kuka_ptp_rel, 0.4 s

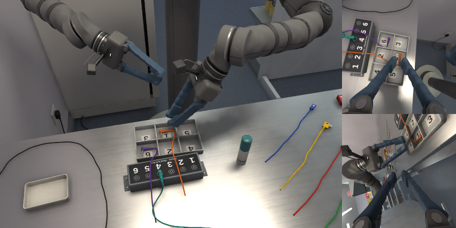R joints 68 40 -85 103 -70 29 -149, 531 52 122, 13 91 -38, -3 -38 -92, 14. L joints 57 38 -56 91 -126 84 -48, 623 119 63, 23 -51 -83, -91 -41 0, 13. Camera 1134 256 632, -67 -19 -72, -25 97 -2

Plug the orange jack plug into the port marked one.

R: PTP_REL {A1 -0.04, A2 -0.01, A3 0.05, A4 0.00, A5 -0.06, A6 0.03, A7 0.03}
L: PTP_REL {A1 -1.72, A2 -1.28, A3 0.30, A4 -1.45, A5 0.32, A6 -2.68, A7 -1.07}
